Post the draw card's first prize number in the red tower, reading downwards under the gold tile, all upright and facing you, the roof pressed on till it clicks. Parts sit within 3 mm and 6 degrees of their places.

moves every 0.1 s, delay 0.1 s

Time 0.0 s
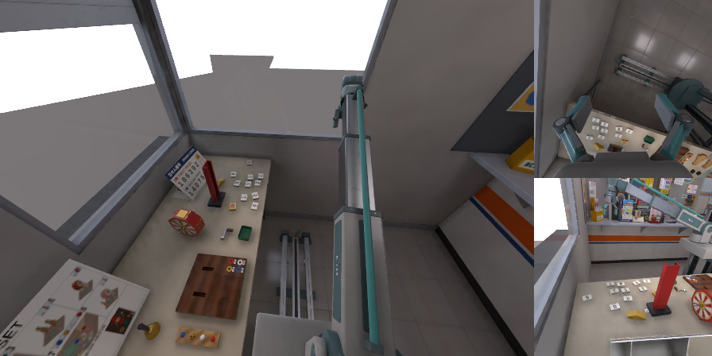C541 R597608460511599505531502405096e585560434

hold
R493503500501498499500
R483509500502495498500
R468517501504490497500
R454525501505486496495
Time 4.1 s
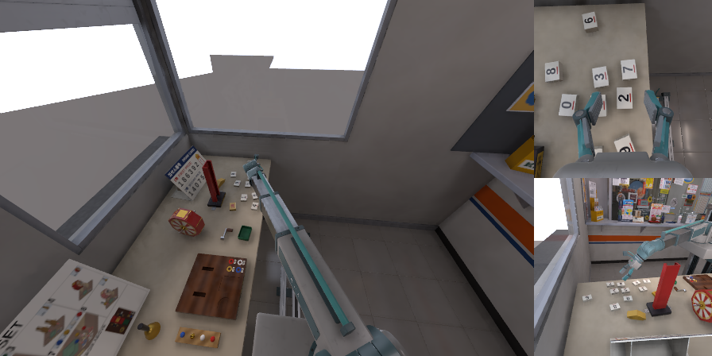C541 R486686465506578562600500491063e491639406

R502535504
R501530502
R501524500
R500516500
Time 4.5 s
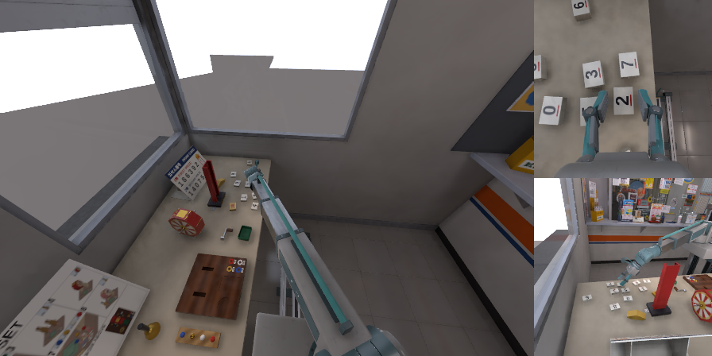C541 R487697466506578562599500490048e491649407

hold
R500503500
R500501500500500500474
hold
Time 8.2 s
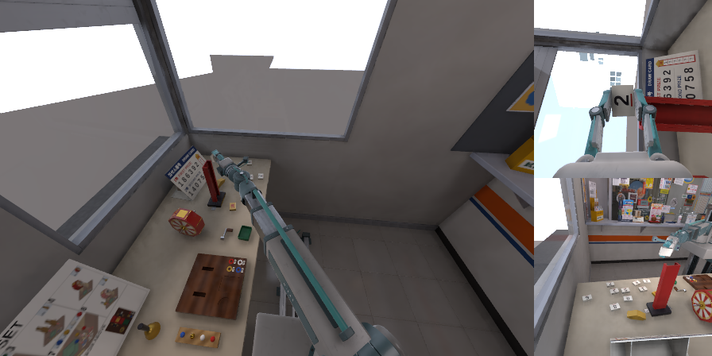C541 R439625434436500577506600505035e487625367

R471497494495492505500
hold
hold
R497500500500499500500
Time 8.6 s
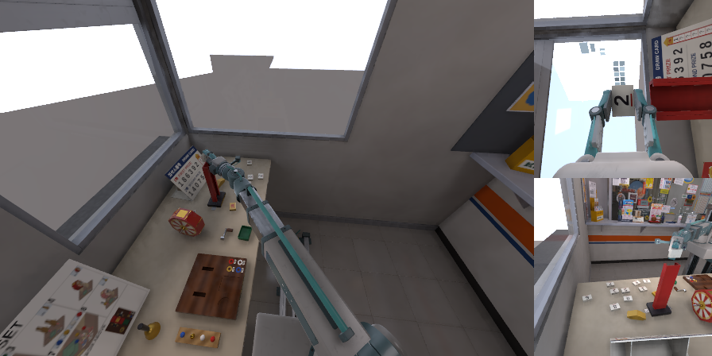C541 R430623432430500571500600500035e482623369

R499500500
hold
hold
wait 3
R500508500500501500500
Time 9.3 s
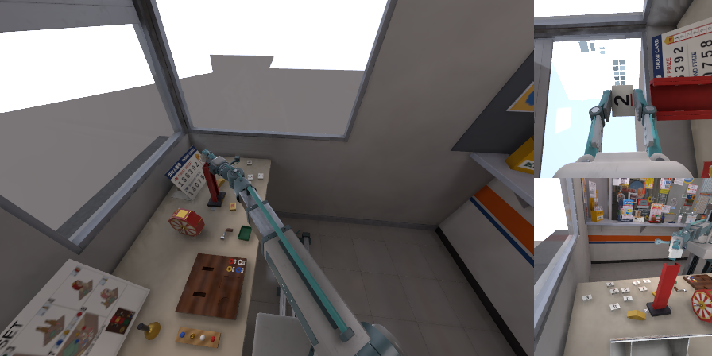C541 R429624432429500570500600500035e482623370

R500516501
R499522501
R499524501500501500500
R500524500
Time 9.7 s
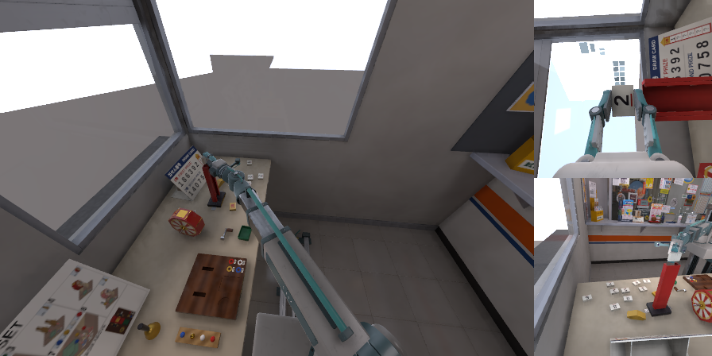C541 R429628432430500571500600500035e481626370

R500527500
R500535500
R500546500
R500555500
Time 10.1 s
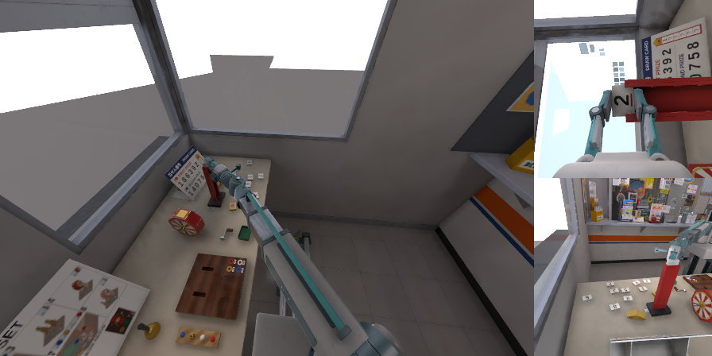C541 R429637432430500571500600500035e481633370

R500561500
R500563500
R500564500
R500564500
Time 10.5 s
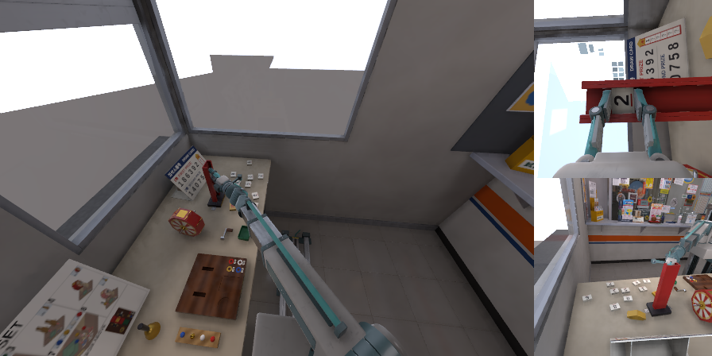C541 R429655432430500571500600500035e481648370

R500564500
R500563500
R500561500
R500554500
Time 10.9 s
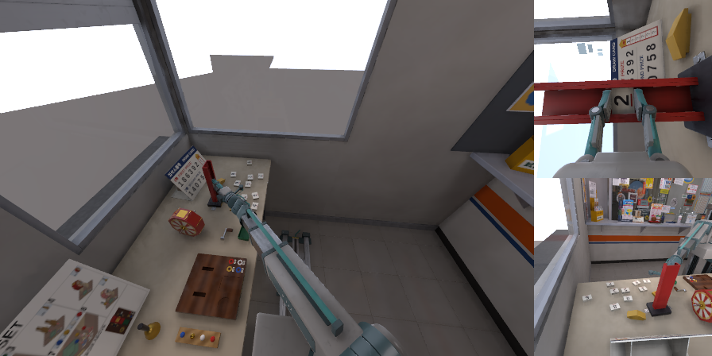C541 R429674432430500571500600500035e480664370

R500544499499500500510
R500529499499500500507
hold
hold
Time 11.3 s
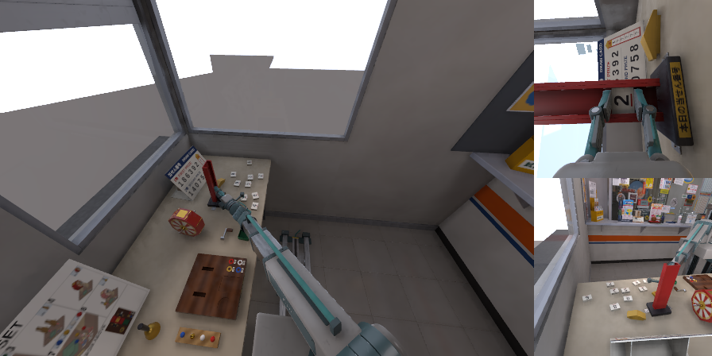C541 R429687432430500572500600500037e480677371

hold
hold
hold
hold
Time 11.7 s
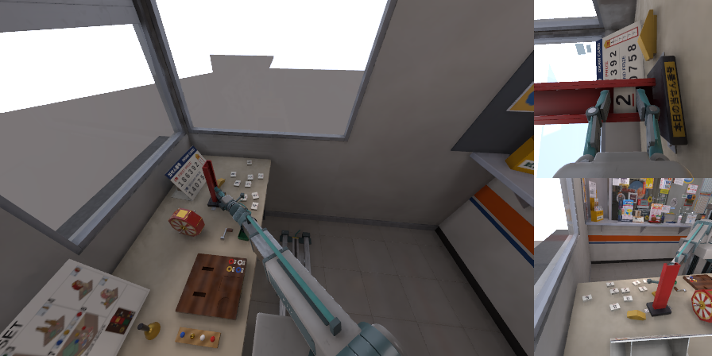C541 R429688432430500572500600499042e480678371

R507500494
R514500487501500499500
R521500481501501497500
R525499480502503494500
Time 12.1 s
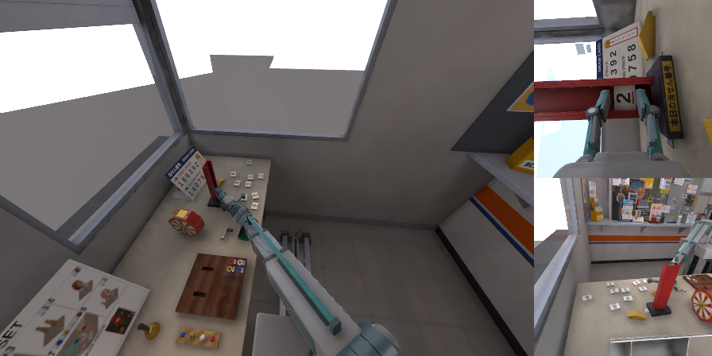C541 R431688430430500572500600500042e481678370

R528498485503506487500
R529497491505509480503
R530496497506510474500
R530495501506511471504
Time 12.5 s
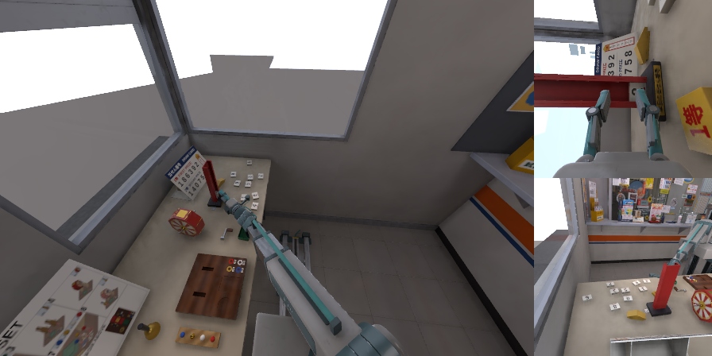C541 R439687425435507576514599503042e487675362

R530495504505510470500
R530496506504509469500
R530496507503507469500
R531495508502506469504
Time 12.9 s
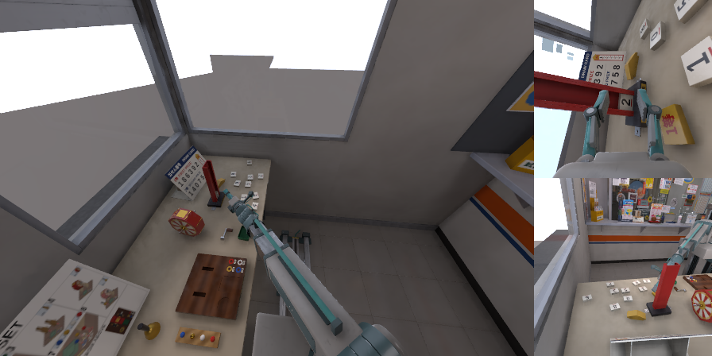C541 R448686426448521583544589505046e489666359

R530495509501504470500
R528495509499503471500
R528496509498501472500
R528496509496499471500
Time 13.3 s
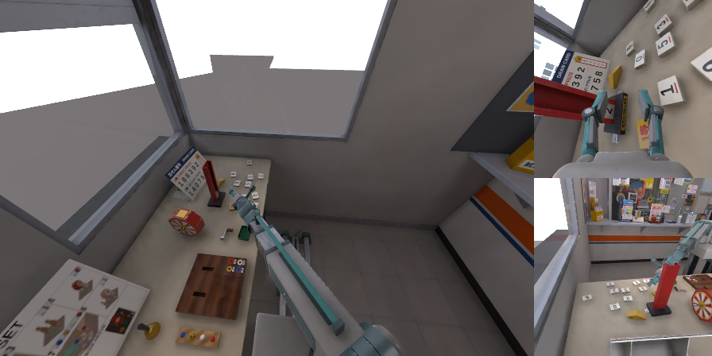C541 R457685429461535585570571503050e490659359

R530497510495497470503
R531497511493496469500
R531499511492494469500
R531499511490492470500
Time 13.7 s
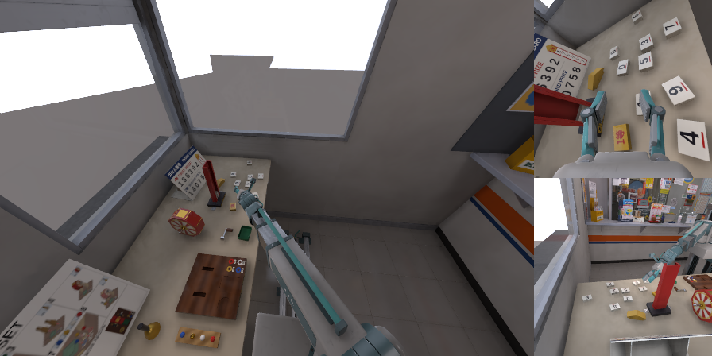C541 R466684432472551582589546502053e492651362

R531501512489490471500
R531502512487489472500
R529505512486487474500
R527508510485486477500
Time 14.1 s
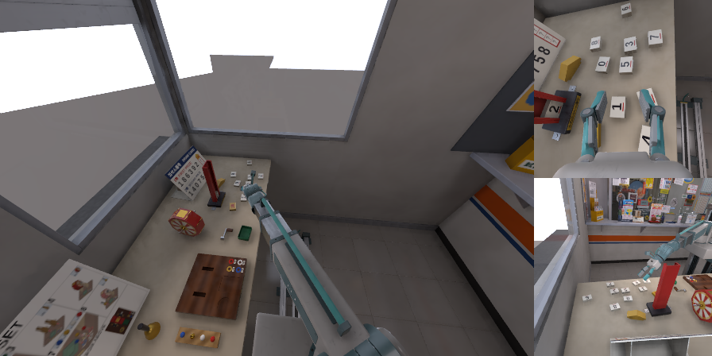C541 R476684435482567572598518507053e495643370

R523512509487488482500
R518516507490492488500
R512516505494497493500
hold
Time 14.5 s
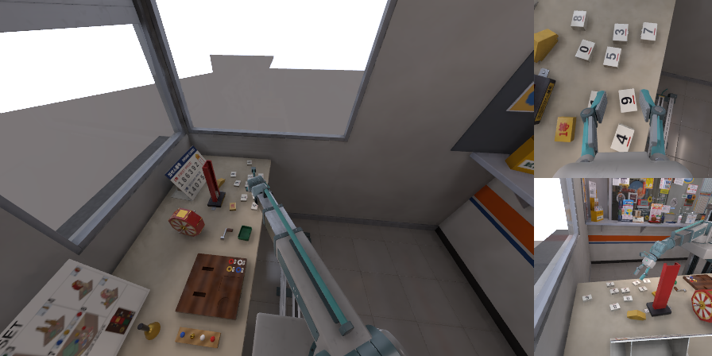C541 R483688438488578561598501518053e498640379

hold
R501502500
hold
hold
R501510500
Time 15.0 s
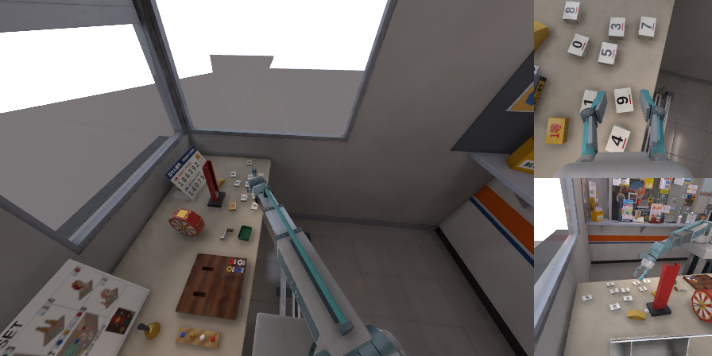C541 R484690438489580559598500518053e498641381

R501519500
R501525500
R500526501
R500523500
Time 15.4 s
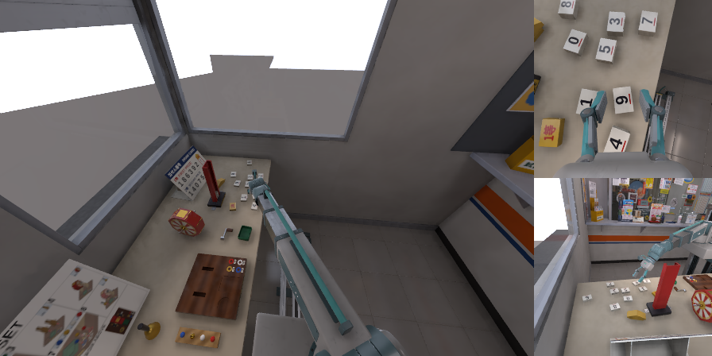C541 R484694438490580560598500518053e498645381

R500520500
R500513500
hold
hold
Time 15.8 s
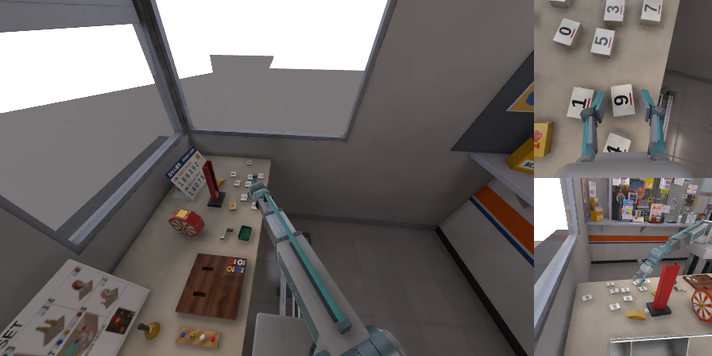C541 R484700438490580560598500518053e498650381

R500501500500500500469
R500500500
hold
hold
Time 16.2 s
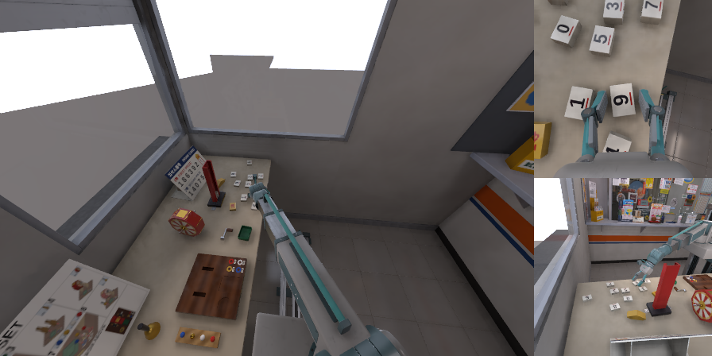C541 R484701438490580560598500518048e498651381

hold
hold
hold
hold
R500487500501500501500
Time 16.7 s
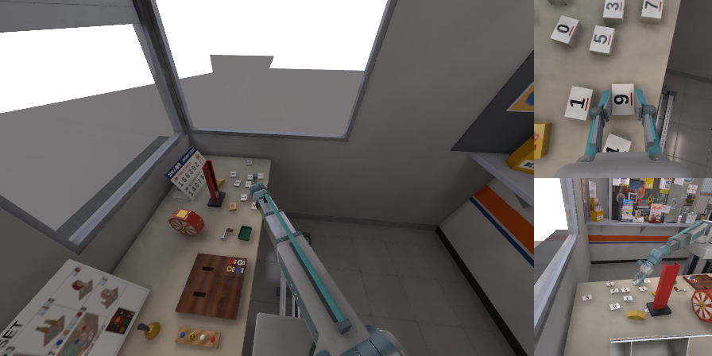C541 R484701438490580560598500518035e498651381

R499475500503502502500
R497462500508507506500
R494456499513513511500
R491453499517517516500
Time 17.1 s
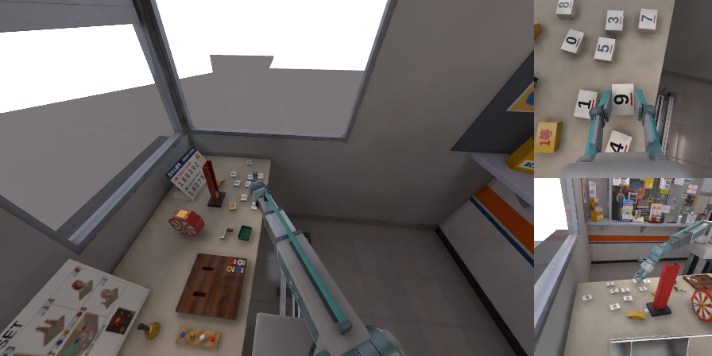C541 R484694438489577563599502514035e498647380

R488452498519518519500
R485452498519516522500
R482451497519514524500
R479451496519511526500
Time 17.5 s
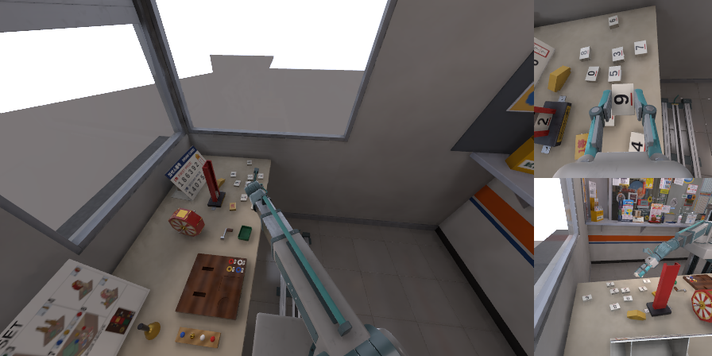C541 R480679438489561578598520498035e496642372

R478451496518509528500
R476452495516506530500
R474453495515503531500
R472453494513500532500
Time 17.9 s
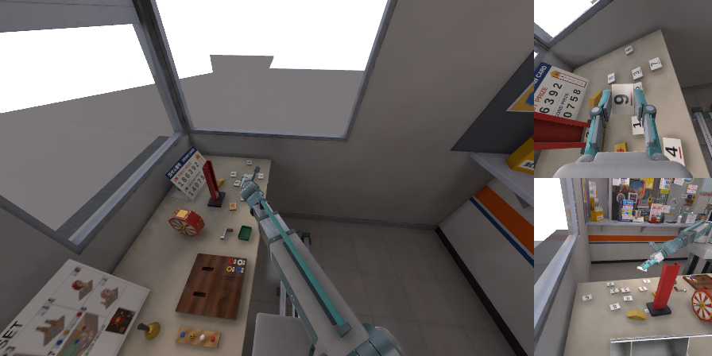C541 R474665437482541589588548495035e494638364

R470454494511497532500
R468454494509495532500
R467456494507492532500
R469460494505491529500
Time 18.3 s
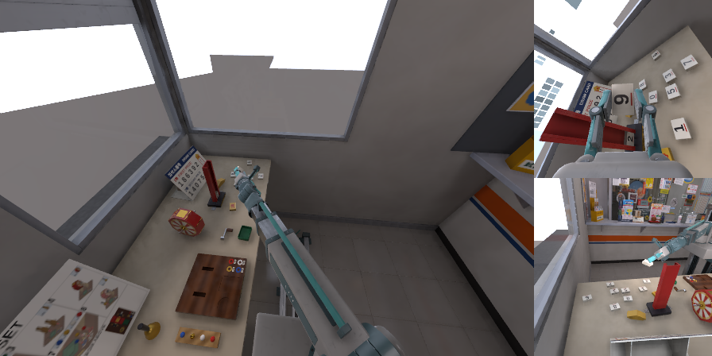C541 R465650435470522593567574504035e493636360

R472465495503491526500
R474469495501491523500
R477473496500491520500
R479477496499491517500
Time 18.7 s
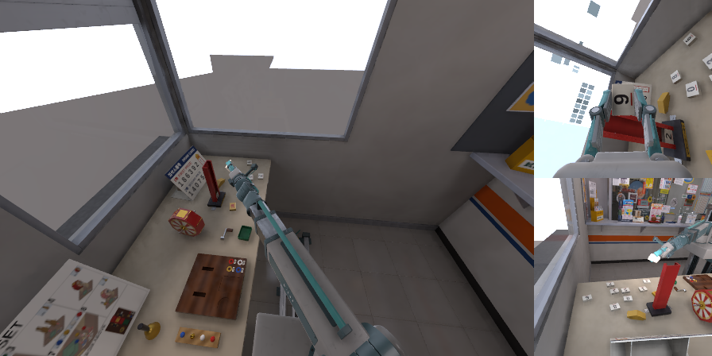C541 R456640434457509590544589512035e491633360

R481480497498491514500
R481482497497491513500
R476481497495489514500
R468477496493486517500
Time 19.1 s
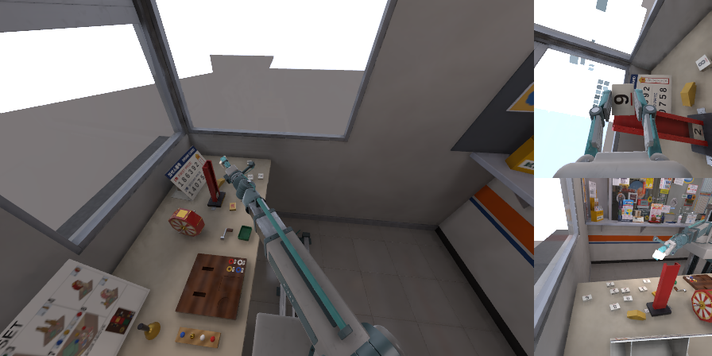C541 R450634433448503585528595514035e490631362

R460476496490483519500
R455478496487481520500
R457484497487483516500
R462492498490487511500
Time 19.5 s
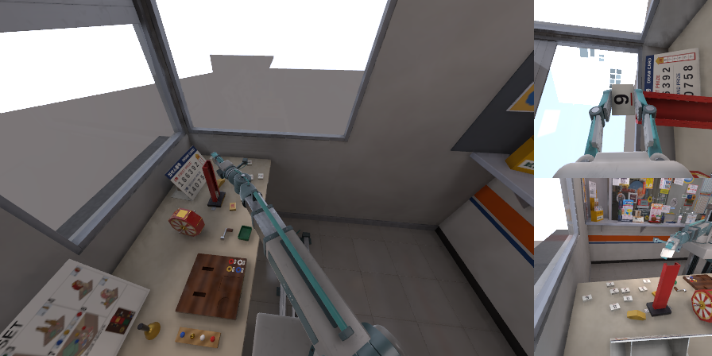C541 R438627432434499575507599507035e487627366

R472497499
R483500500498496502500
R492500500
R498500500500499500500
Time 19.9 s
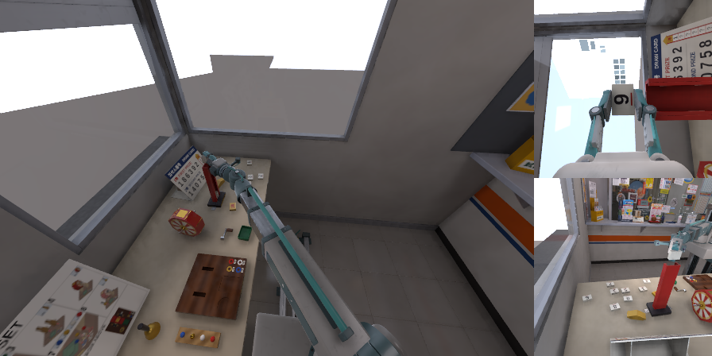C541 R429625432428499569500600501035e482625370

hold
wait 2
R500508500500501500500
R501515500
R500521500
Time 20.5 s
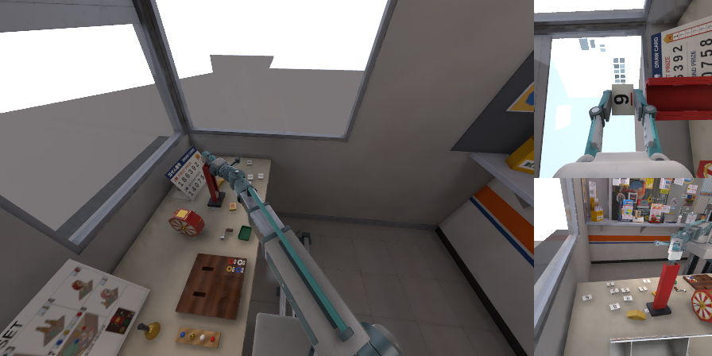C541 R429626432428499569500600501035e482626370

R500523500500501500500
R500528500
R500534500
R500544500
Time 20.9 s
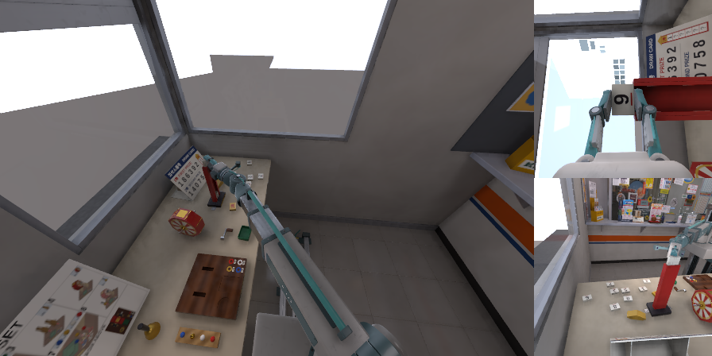C541 R429632432428499570500600501035e482631370

R500553500
R500560500
R500563500
R500564500
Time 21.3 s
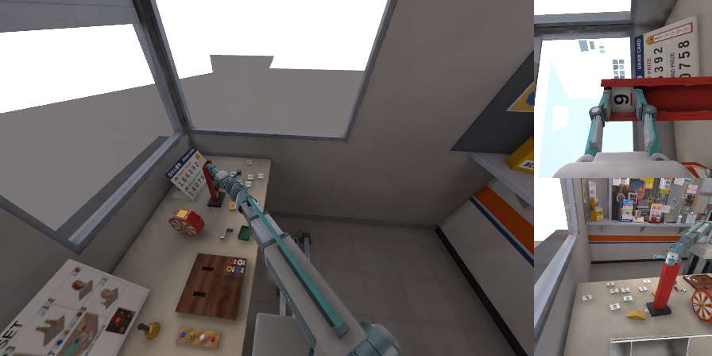C541 R429647432429499570500600501035e481644370

R500564500
R500563500
R501561500
R500554500
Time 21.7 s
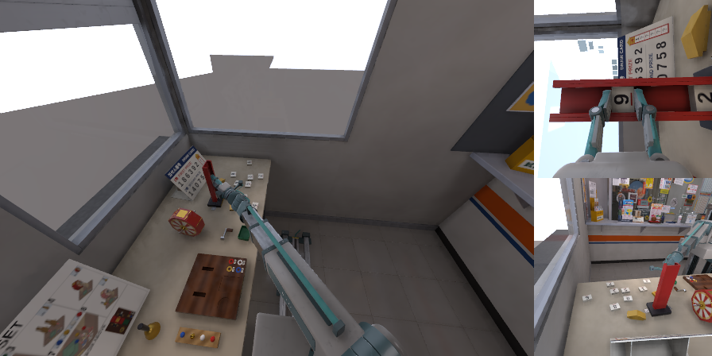C541 R429666432429499570500600502035e481660371

R500544500499500500510
R500529500499500500507
hold
hold
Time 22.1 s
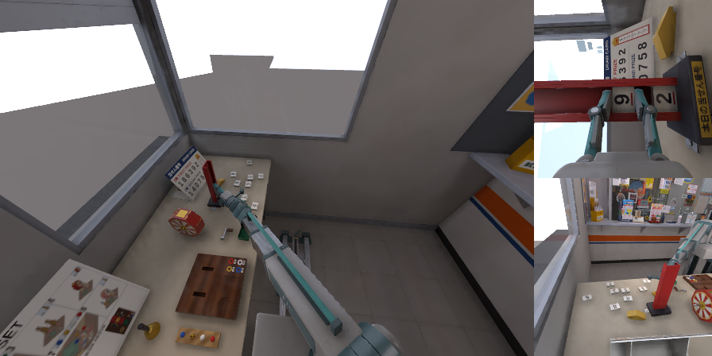C541 R429681432429499570500600501040e481673371

hold
hold
hold
hold
R507500493
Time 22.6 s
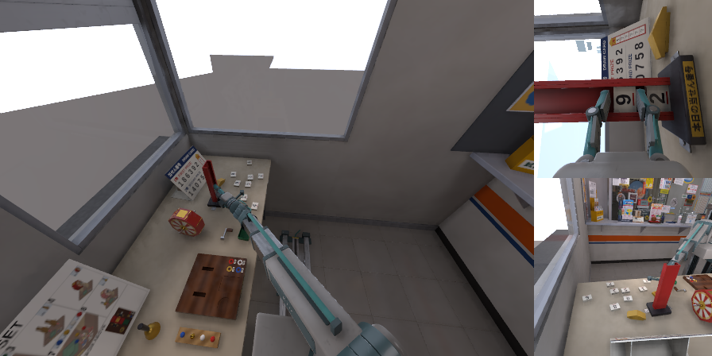C541 R429682432429499570500600501042e481674371

R515500487500500499500
R524499483501502497500
R529498486502504494500
R531498498504508488500
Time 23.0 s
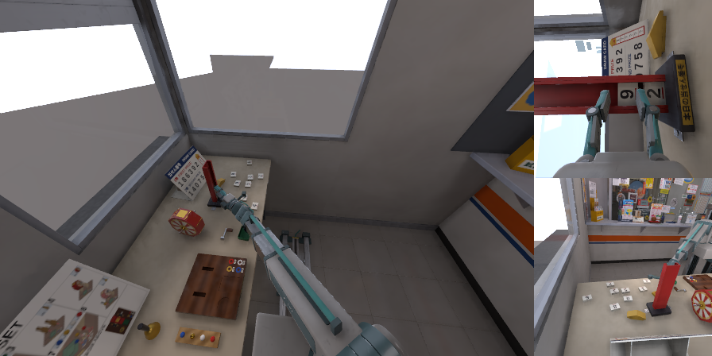C541 R433682428429500570501600501042e484673368

R530498511506511481500
R528497522506514476500
R527497528506514472503
R526497532505513471500
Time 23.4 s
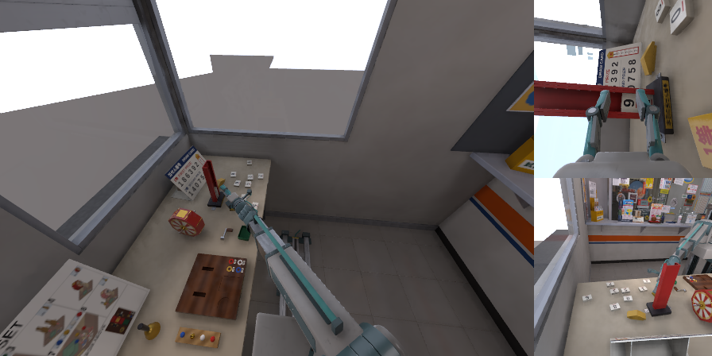C541 R442681431438509578520598505042e488669365

R525498533504512470504
R522498531502510473500
R518498526501508477500
R515498523500506480500
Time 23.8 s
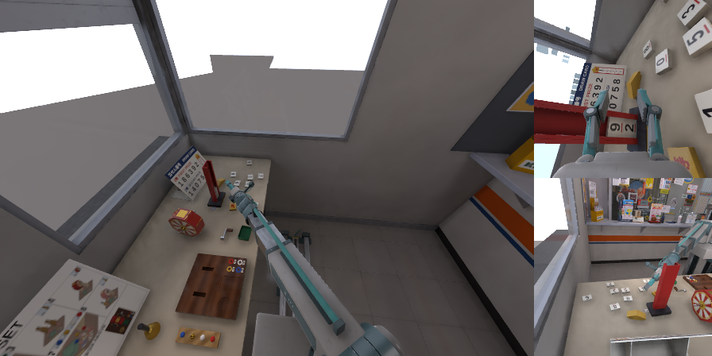C541 R450681441453522585549587505046e487662370

R515498523499505481500
R518498527498504477500
R520498532496503473503
R522500535494502470500
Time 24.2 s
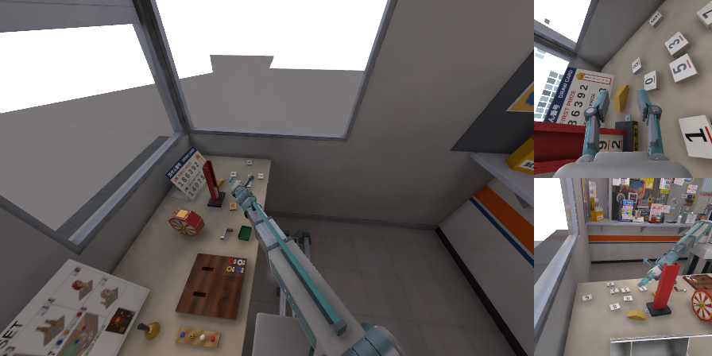C541 R455681448464532587567574501046e486657375

R522500537493501469500
R522502538491499469500
R522502538489497469500
R522503538487495470500
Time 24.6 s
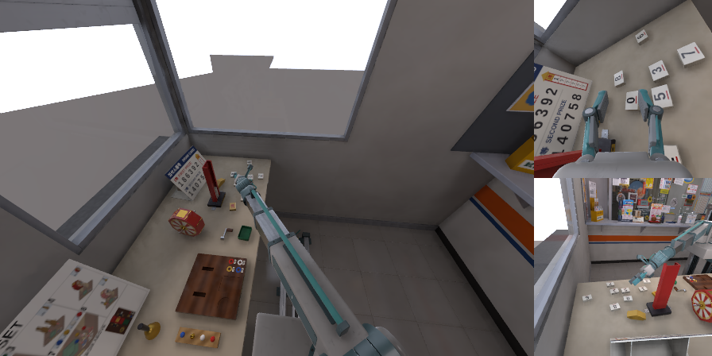C541 R461681459477548584587549495049e484650387

R521504538485493471500
R521507537484491472500
R520509536483490474500
R518513534482489478500
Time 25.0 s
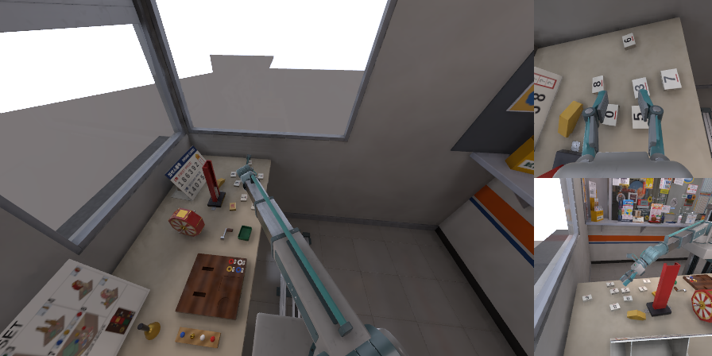C541 R468682471489566574598520497049e484643403

R516515530484490482500
R512519523488493488500
R509519515492497493500
R504514508
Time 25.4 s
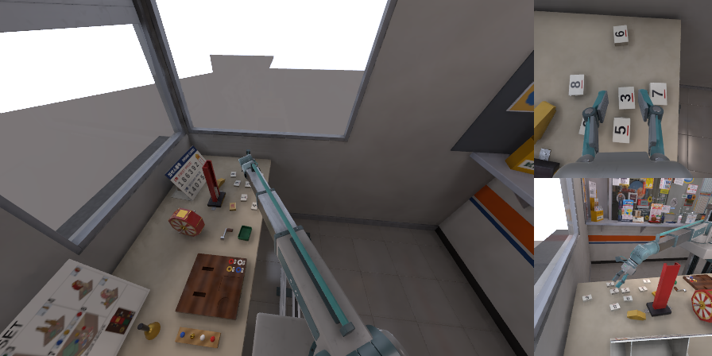C541 R473687479496578562600502505049e484640419

hold
hold
hold
hold
R501510500
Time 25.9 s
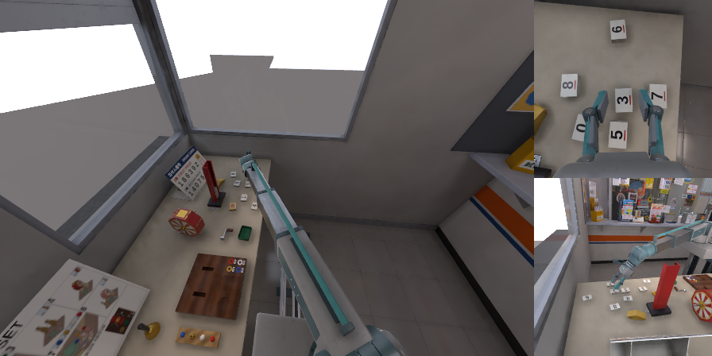C541 R474690481497580560600500505049e484642423

R501519501
R501526501
R500526501
R500523500
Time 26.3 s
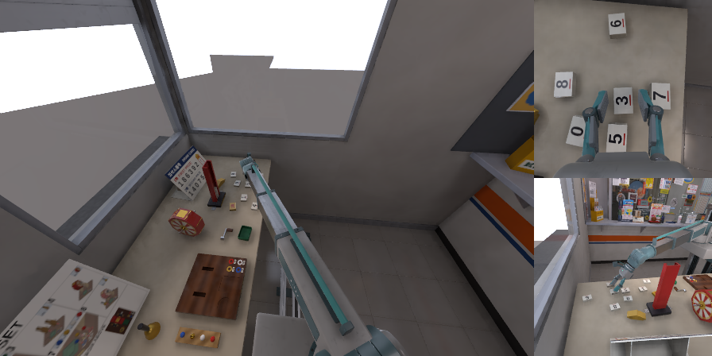C541 R474695481497580560600500505049e484645423

R500519499
R500513500
hold
hold
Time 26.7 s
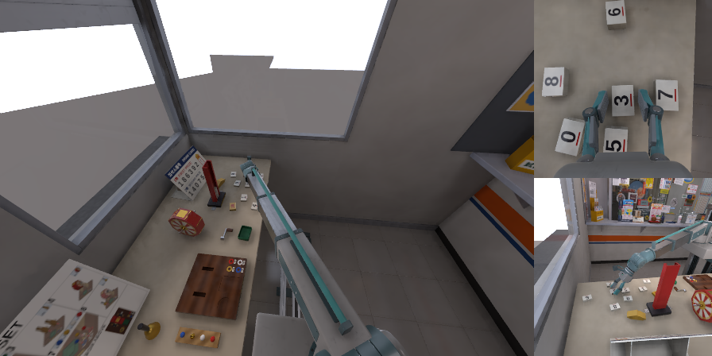C541 R474701481497580560600500505049e484651423

R500501500500500500473
hold
hold
hold
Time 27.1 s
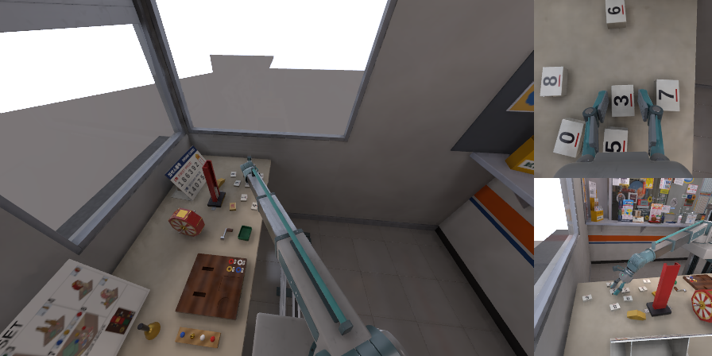C541 R474701481497580560600500505045e484652423

hold
hold
hold
hold
R500487499501500500500
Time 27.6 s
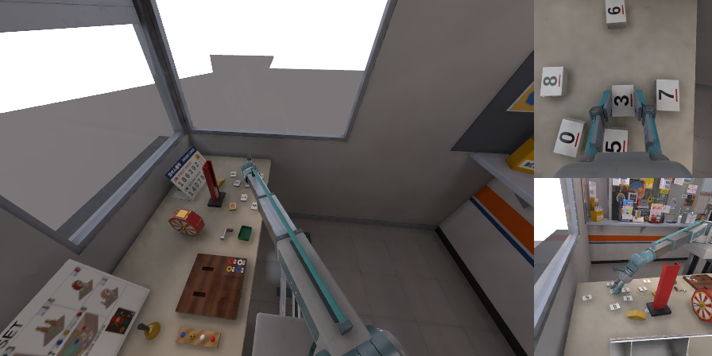C541 R474701481497580560600500505035e484652423

R500474499503501502500
R499461496509506506500
R497454493515512510500
R495451488519515515500
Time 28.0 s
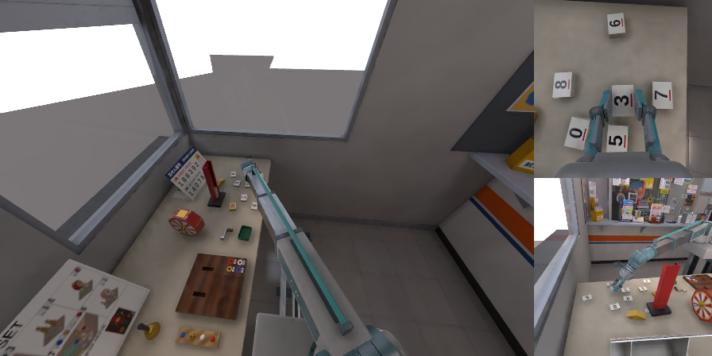C541 R474694480497577564600503502035e484647422

R493451483521516518500
R491451478522514521500
R489452474522512523500
R486453471521510525500
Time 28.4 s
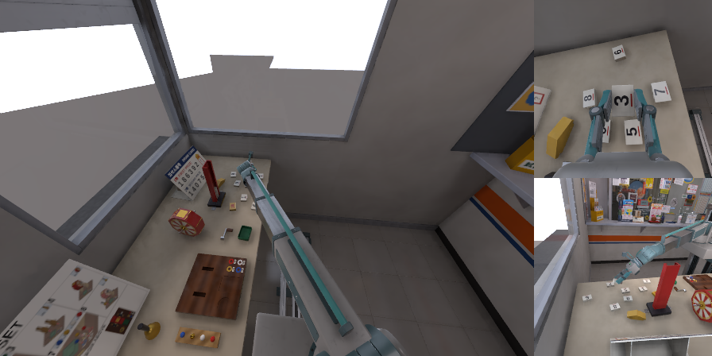C541 R472679475496561579597522488035e483642409

R484454468519507527500
R483455466518504529500
R482456464516501530500
R480457463514498531500
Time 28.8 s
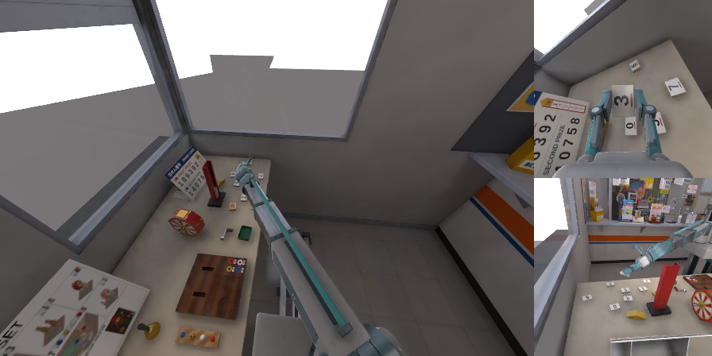C541 R467665466488541590586550488035e484639394

R479457462512495532500
R478457463510493532500
R477457463508491532500
R475458463506488531500
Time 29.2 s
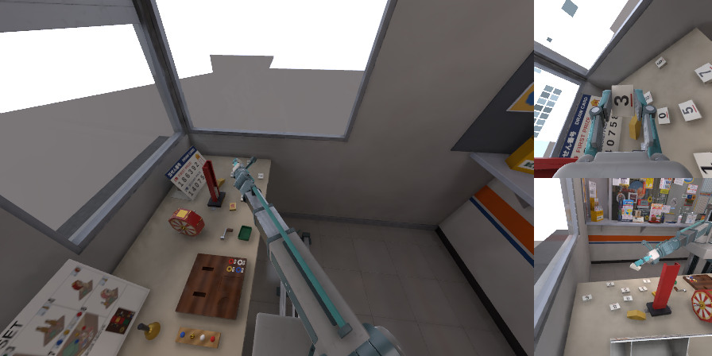C541 R461652455474523594565576500035e486637380

R474459464504486530500
R477465470502487525500
R481472477500489520500
R484479483498491515500
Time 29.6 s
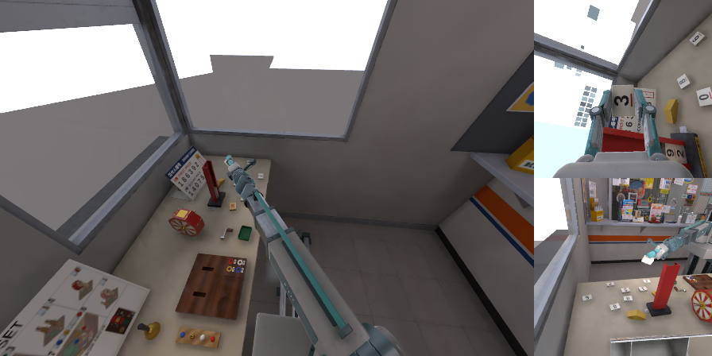C541 R453640444457508590539591510035e488634371

R486482486498491512500
R487483487497491511500
R481479483495488513500
R472475479493485517500
